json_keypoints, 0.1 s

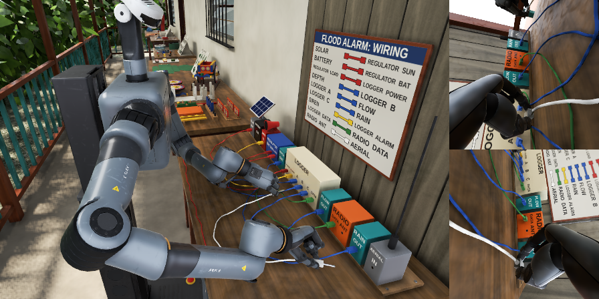R 509 -375 888, 60 -30 -74, 61 77 18, 2, tips 15 33 123, 25 59 125, 6 45 63, -14 43 56. L 485 -51 884, 60 31 -74, -61 77 -18, 1, tips 15 -35 123, 25 -59 125, 6 -45 63, -14 -43 57. Base. Camera 207 -892 1499, 10 89 -45, 99 -12 -1
{"right": {"points": [437.0, -339.4, 976.4, 502.7, -383.9, 885.7, 516.0, -366.9, 889.7], "thumb": [15.3, 33.4, 123.1], "index": [24.6, 58.8, 124.8], "middle": [5.6, 45.1, 63.1], "ring": [-13.5, 42.7, 56.3]}, "left": {"points": [412.1, -87.3, 972.3, 478.1, -42.4, 882.1, 490.9, -58.7, 885.9], "thumb": [14.6, -34.7, 122.6], "index": [24.6, -59.4, 124.6], "middle": [5.6, -45.2, 63.5], "ring": [-13.6, -42.8, 56.5]}, "base": [0.0, 0.0, 0.000]}

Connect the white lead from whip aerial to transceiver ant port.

{"right": {"points": [450.5, -356.4, 982.1, 521.6, -391.7, 891.6, 531.9, -375.0, 895.4], "thumb": [19.3, 51.4, 117.1], "index": [22.5, 40.8, 117.8], "middle": [5.6, 45.1, 63.0], "ring": [-13.4, 42.8, 57.1]}, "left": {"points": [430.5, -130.2, 979.4, 500.3, -92.2, 888.9, 511.3, -108.5, 892.7], "thumb": [19.5, -51.2, 116.9], "index": [23.6, -42.4, 117.8], "middle": [5.6, -45.2, 63.4], "ring": [-13.5, -43.1, 57.1]}}
